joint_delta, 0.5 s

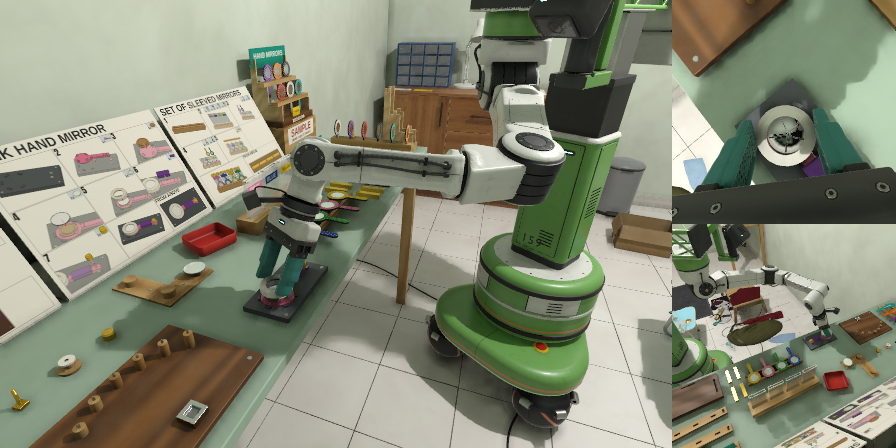R joints -44 78 84 85 -59 -76 136, 953 0 52, 45 2 -89, 4 -100 0, 57. Torso joints 304. Camera 1194 529 456, -52 -72 -46, -81 59 -1

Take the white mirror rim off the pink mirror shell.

R500514503501487500497489
